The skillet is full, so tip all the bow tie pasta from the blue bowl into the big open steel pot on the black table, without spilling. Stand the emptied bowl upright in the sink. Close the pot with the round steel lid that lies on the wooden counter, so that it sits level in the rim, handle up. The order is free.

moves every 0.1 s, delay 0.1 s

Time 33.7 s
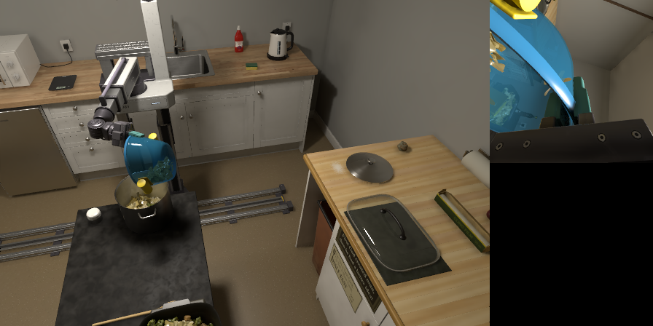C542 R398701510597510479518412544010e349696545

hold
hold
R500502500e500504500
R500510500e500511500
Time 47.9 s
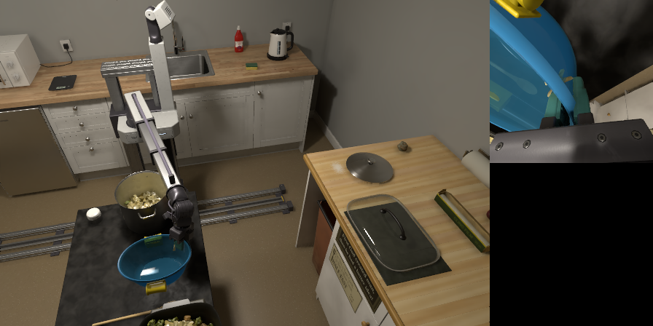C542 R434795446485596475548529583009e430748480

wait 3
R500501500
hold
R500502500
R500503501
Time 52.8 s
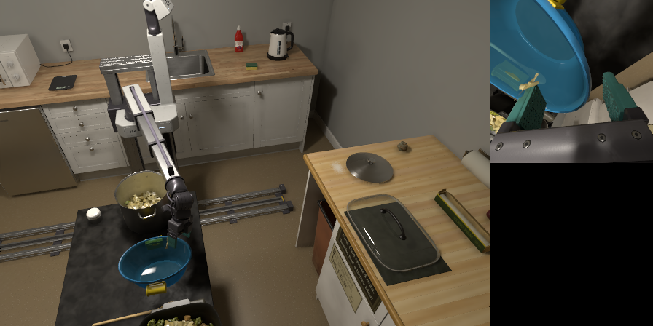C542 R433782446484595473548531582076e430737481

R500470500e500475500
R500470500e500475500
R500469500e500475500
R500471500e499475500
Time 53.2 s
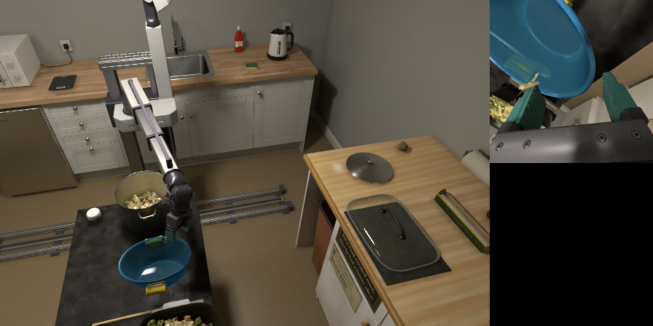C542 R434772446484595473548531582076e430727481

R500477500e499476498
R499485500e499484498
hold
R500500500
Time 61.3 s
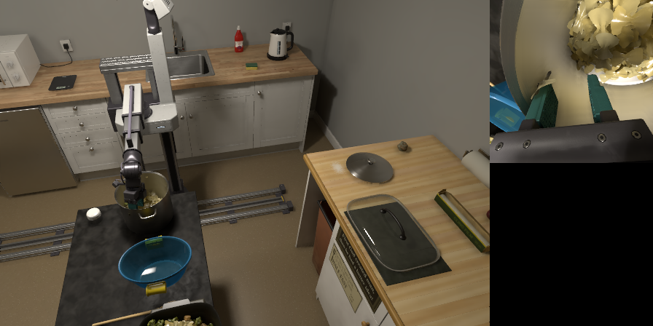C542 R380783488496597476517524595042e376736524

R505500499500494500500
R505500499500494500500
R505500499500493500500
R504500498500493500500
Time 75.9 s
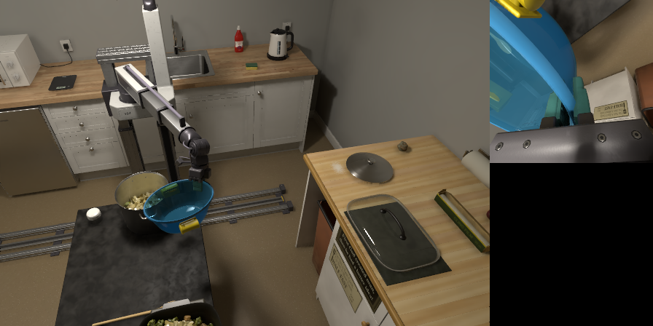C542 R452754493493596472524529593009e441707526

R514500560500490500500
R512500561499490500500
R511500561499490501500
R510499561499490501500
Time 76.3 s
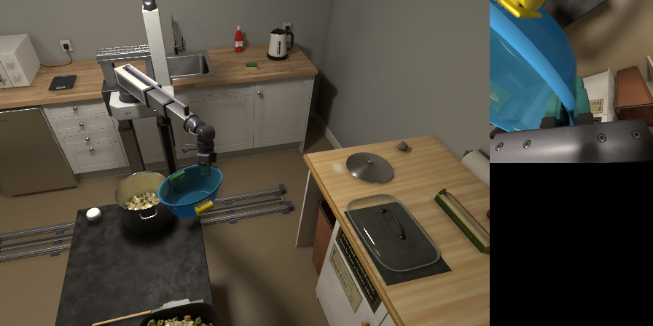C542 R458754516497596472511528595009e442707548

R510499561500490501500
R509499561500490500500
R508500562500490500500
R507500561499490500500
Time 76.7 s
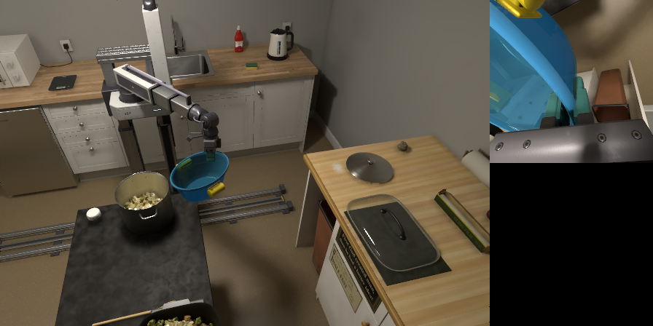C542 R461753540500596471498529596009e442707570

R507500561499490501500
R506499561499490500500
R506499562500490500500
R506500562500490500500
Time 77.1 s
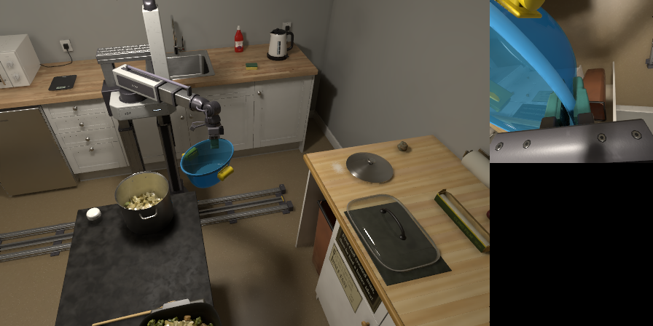C542 R464753564504596471485529594009e441707591

R506500560500490501500
R505500550499491500500
R504499538500493500500
R502499520
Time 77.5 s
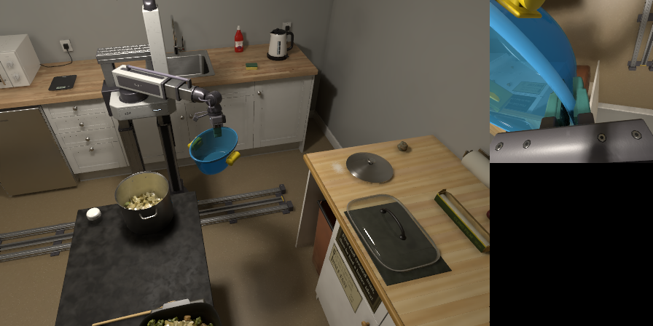C542 R466754587508596472472529592009e439707611

hold
R501500500499500500500
hold
hold
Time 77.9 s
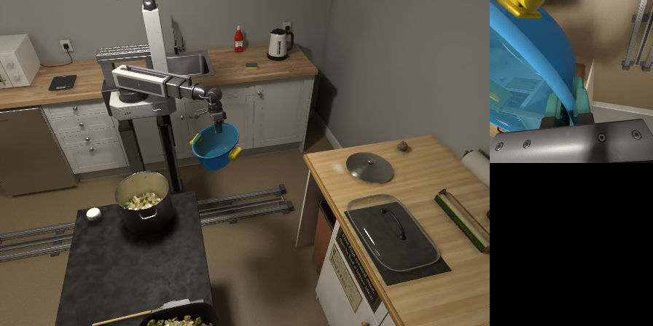C542 R466753592509596473469528591009e439707614

B500500501
B500500505
B500500511
B500499517
B500499522
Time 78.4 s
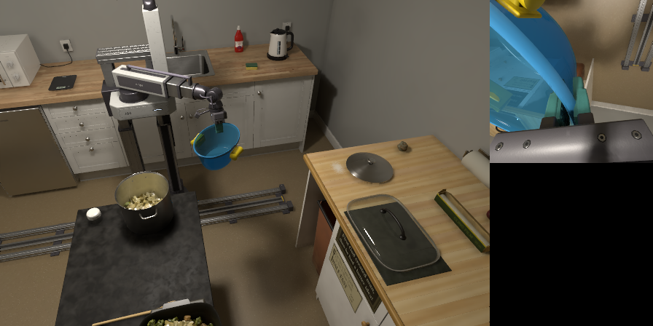C542 R467753594509596473468528590009e440707616

B500499527
B500499533
B500499539
B500499544
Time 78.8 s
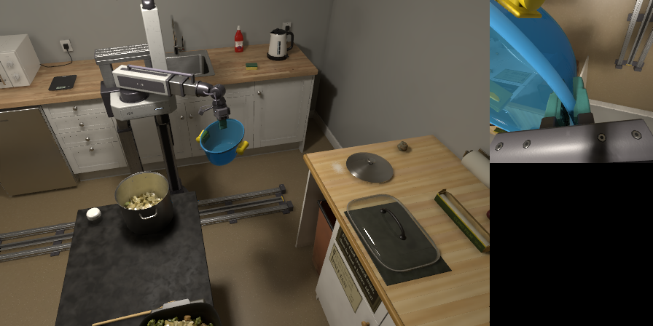C542 R472753604511596474461528588009e443707623

R499500500499500499500 B500499549
B500498554
B500498558
B499498562
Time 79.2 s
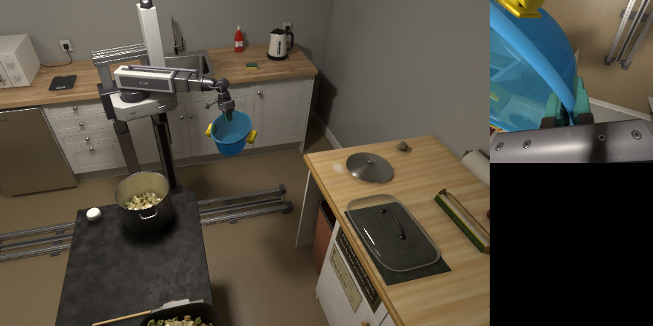C542 R479754623515596476449529581009e446707638

R500499500 B499498566
B500497570
B499497573
B498497576
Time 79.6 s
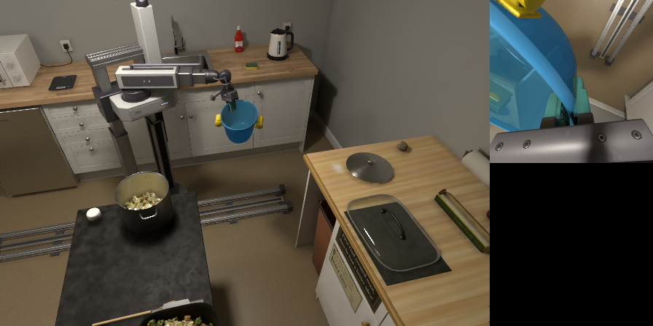C542 R483754650520596479434529570009e448707658

B498497579
B498497581
B498497583
B498497585
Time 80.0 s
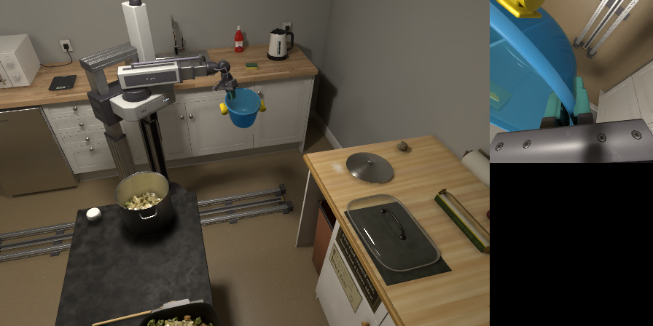C542 R481754683524596484420529553009e445707683

B498497586
B497497588
B497498588
B497498588
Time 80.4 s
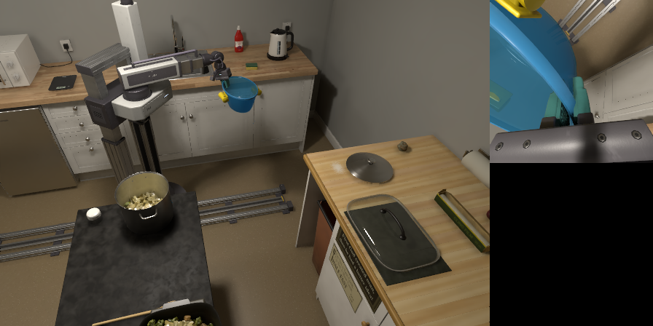C542 R469754717527596491409529531009e435707709

R500499500499500499500 B497498589
B496498587
B496498586
B496498584
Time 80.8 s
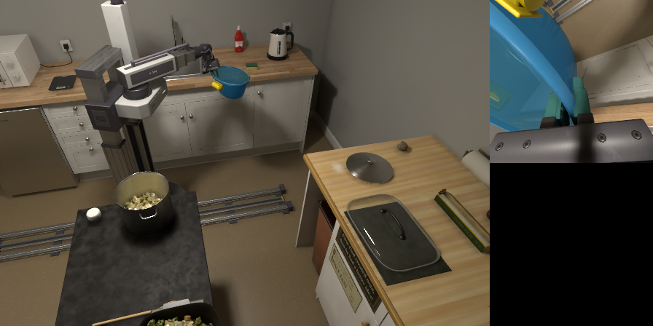C542 R449754750529596498404529506009e417707733

B497499582
B497499581
R500500500499500500500 B497499579
B497500577
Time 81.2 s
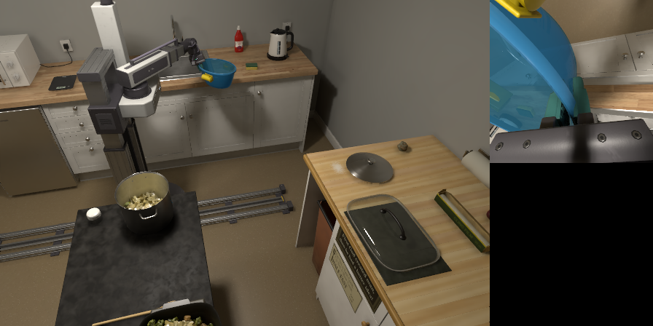C542 R423754774529596505406529483009e396707750

B497500572
B497500570
B497500565
B498500562
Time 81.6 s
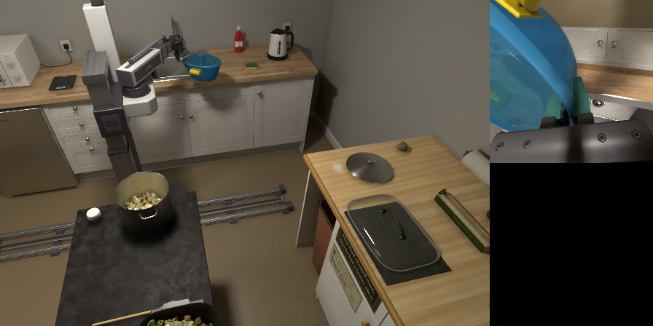C542 R395754791526596510412528462009e374707762

R501499500 B498500557
B499500552
B499500547
B499500543
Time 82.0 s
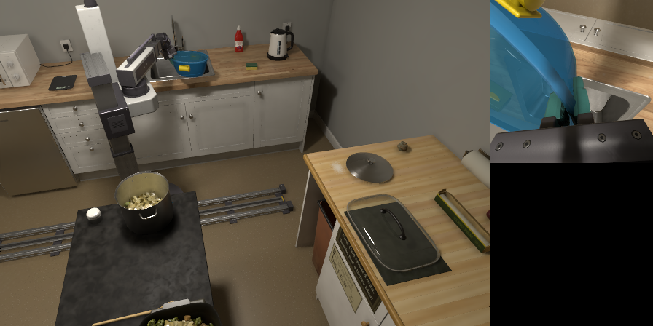C542 R371753799524596515420528448009e356707767

B499501538
B499501532
R500500500501500499500 B499500527
B499500522
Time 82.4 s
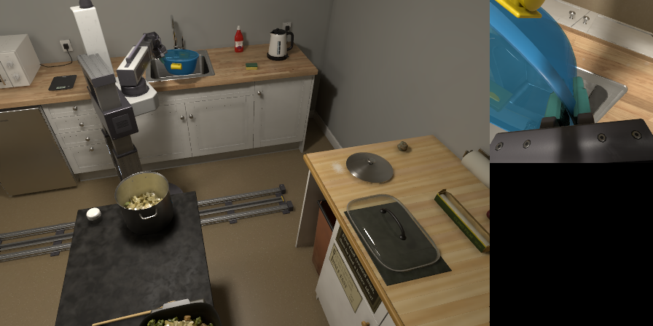C542 R354754803522596517426528439009e343707769

B500500516
R500500501 B500500510
hold
hold
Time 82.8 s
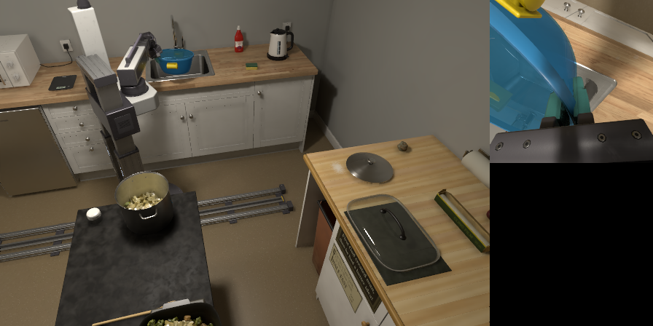C542 R347753803521596519429529435009e337707769

R500500500501500499500
hold
hold
hold
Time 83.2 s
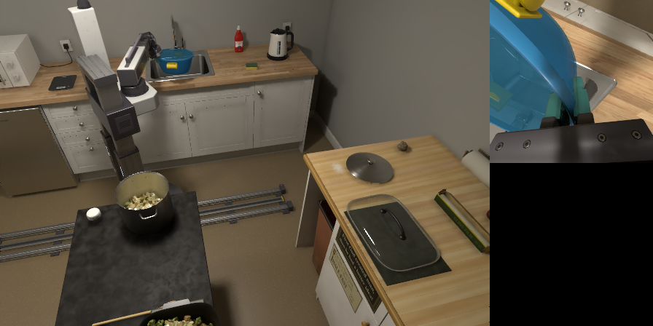C542 R347754803521596519429529435009e337707769

R500501500
R500507500e500508500
R500516500e500516500
R500525500e501522500
R500530500e501525501
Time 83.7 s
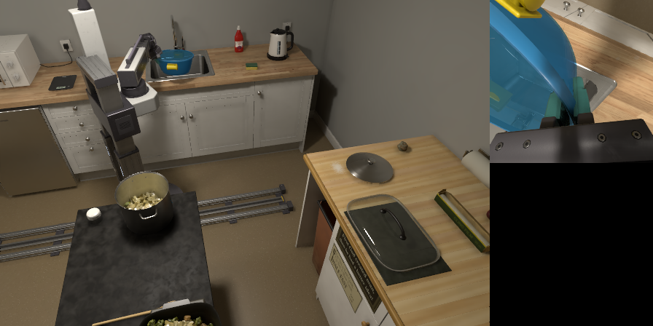C542 R347756803521596519429529435009e337710769

R500530500e501525501
R500528500e500525500
R500523500e499525498
R500514500e499515499
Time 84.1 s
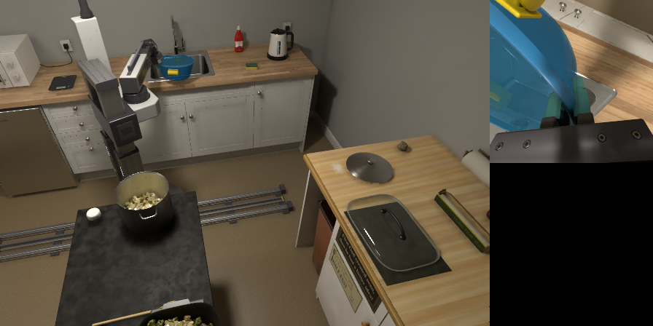C542 R347767804521596519429528435009e337720769

hold
hold
hold
hold
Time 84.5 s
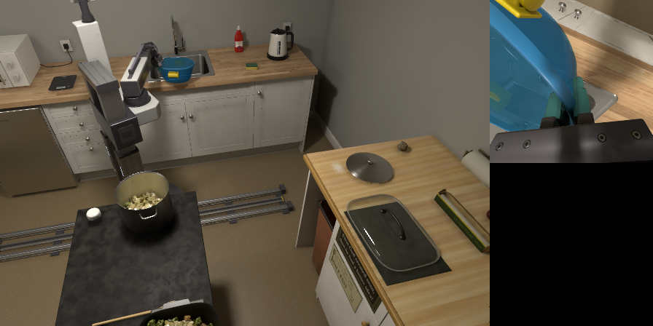C542 R347770804521596519429529435009e337724769

R500499521
R499499542
R499499557
R499499558
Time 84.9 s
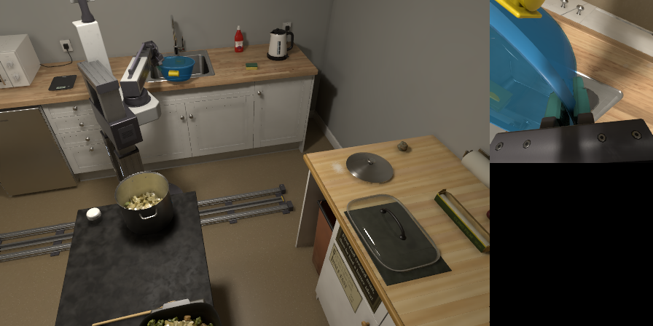C542 R346770811521596519429529435009e337723776

R500499557
R499499557502500498500
R499499557
R499499556
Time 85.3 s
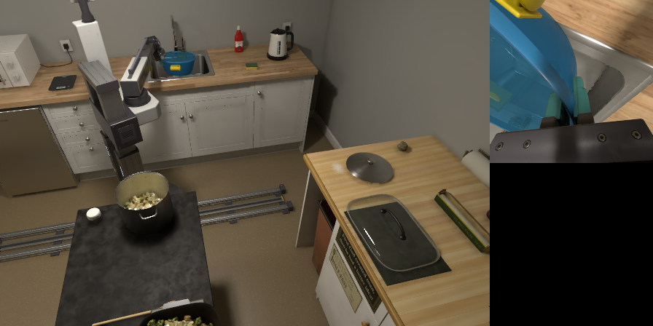C542 R346770833522596519429529435009e336723799

R500499556
R500499557
R499499556501499499500
R499499555
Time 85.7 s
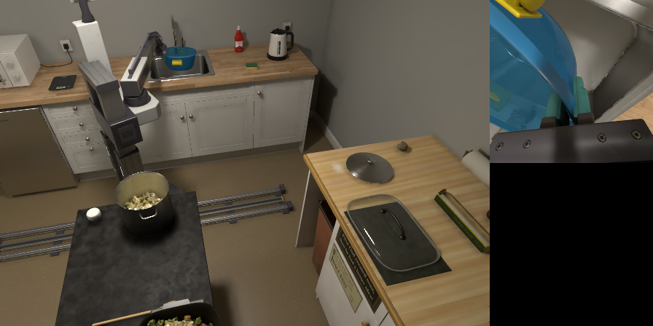C542 R345770855522595520430530436009e335723820

R499499546
R500499534
R500499518
hold
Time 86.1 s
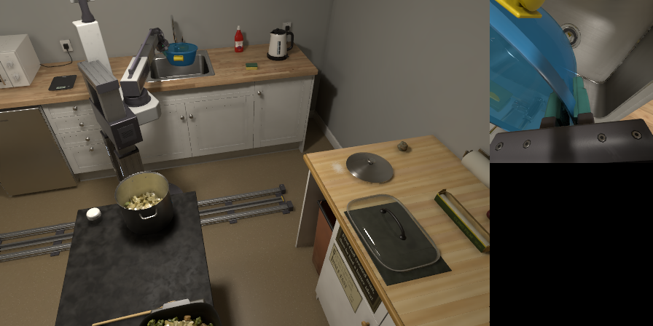C542 R345770873522595520430530435009e335723838

hold
R500499499
hold
R500500500
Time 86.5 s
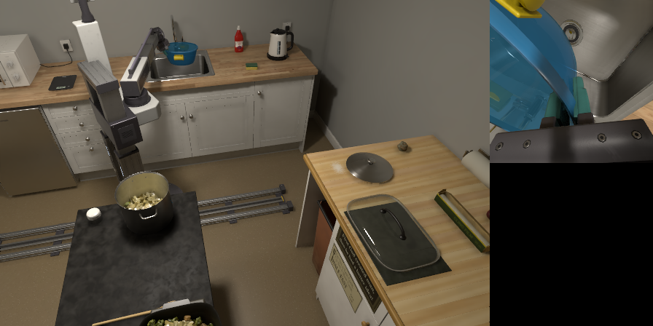C542 R345770875522595521430530435009e335723840

R500504500e499505500
R500510500e499512500
R500517500e499518500
R500523500e500522500
R500528500e501524501
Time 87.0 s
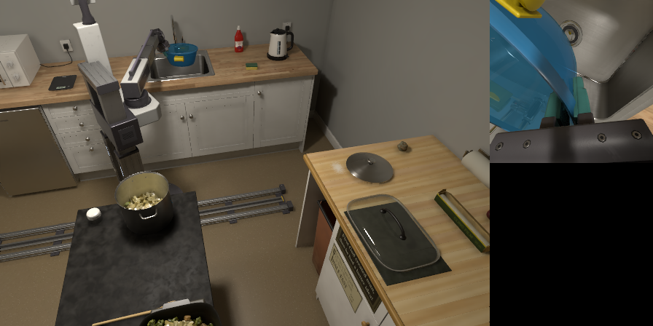C542 R345773875522595521430530435009e335727840

R500530500e501525501
R500530500501500498500e500525501
R500530499e500525500
R500529499e500525500
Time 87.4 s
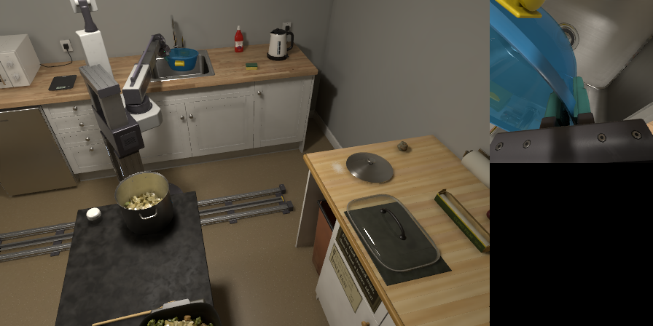C542 R345784875521596520430529435009e335737840

R500531500e500525500
R500530500e500525501
R500529500e500525500
R500530500e500525500
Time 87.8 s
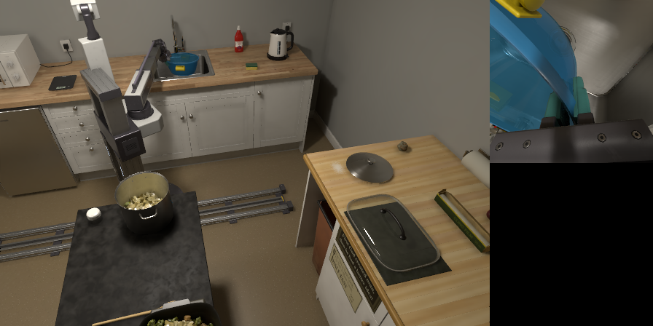C542 R345794875521596520430529435009e335747840

R500531500e500525501
R500531500e501525501
R500530500e500525500
R500530500e500525500
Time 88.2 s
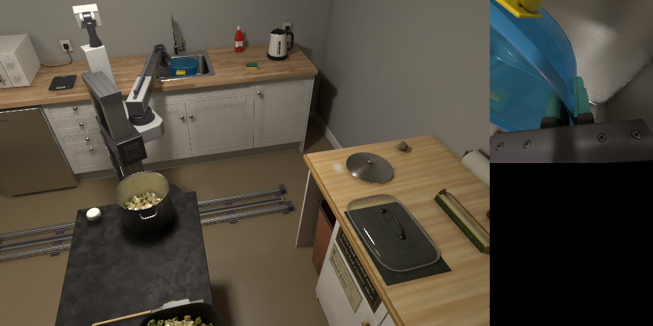C542 R345803875521596520430529435009e335757840

R500530500e500525500
R500528500e500525499
R500524500e498525498
R500517499e498519498
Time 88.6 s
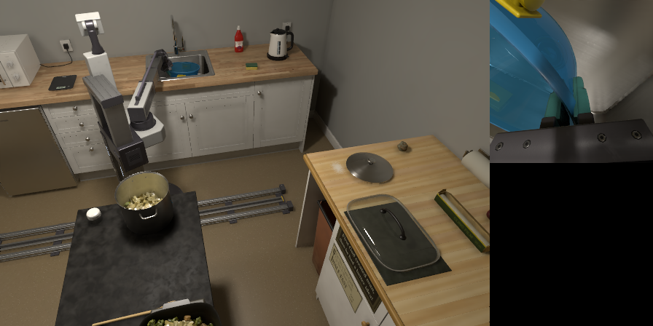C542 R345813875522596520430530435009e335767840

R500508499e500509499
hold
hold
hold
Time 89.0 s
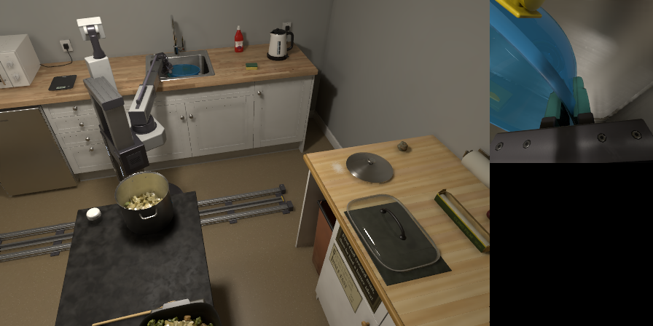C542 R345818875522595521430531435009e335772840

hold
R500500500
R500501500
R500502500
R500503500
R500504500
